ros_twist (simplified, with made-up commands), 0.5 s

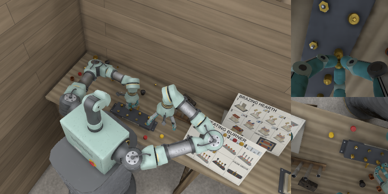R 343 -171 1159, 0 0 -100, 0 100 0, 142, tips 0 -82 147, 71 41 147, -71 41 147. L 407 101 938, 0 0 -100, 42 91 0, 8, tips 0 11 147, 11 -6 147, -11 -6 146. Base. Camera -267 -413 2232, 50 31 -81, 63 -77 10

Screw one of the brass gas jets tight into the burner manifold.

right_twist: {linear: {x: 0.000, y: 0.000, z: 0.000}, angular: {x: 0.00, y: 0.00, z: 0.00}}
right_gripper: {position: 0.142}
right_thumb: {thumb_x: 0.000, thumb_y: 0.000, thumb_z: 0.000}
right_index: {index_x: 0.000, index_y: 0.000, index_z: 0.000}
right_middle: {middle_x: 0.000, middle_y: 0.000, middle_z: 0.000}
left_twist: {linear: {x: -0.001, y: -0.002, z: -0.019}, angular: {x: 0.02, y: -0.03, z: 0.00}}
left_gripper: {position: 0.000}
left_thumb: {thumb_x: 0.000, thumb_y: 0.000, thumb_z: 0.000}
left_index: {index_x: 0.000, index_y: 0.000, index_z: 0.000}
left_middle: {middle_x: 0.000, middle_y: 0.000, middle_z: 0.000}
cmd_vel: {linear: {x: 0.000, y: 0.000}, angular: {z: 0.000}}
